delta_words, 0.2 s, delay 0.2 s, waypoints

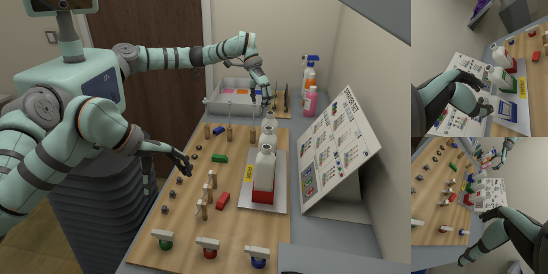R -100 377 440, 22 94 -26, 76 0 65, 81, tips 13 -10 103, 20 89 104, 6 90 105. L 164 392 861, 0 100 -1, -53 1 85, 40, tips 13 -13 104, 20 -65 105, 6 -66 105. Base. Camera 647, -3 52 85, 100 5 0

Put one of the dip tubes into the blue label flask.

R right 0 tipaway 0t500500500i500500500 L right 8 down 12 away 97 tipnear 1 ccw 2 tipleft 2 open 1t500500500i500500500m500500500 B500499500
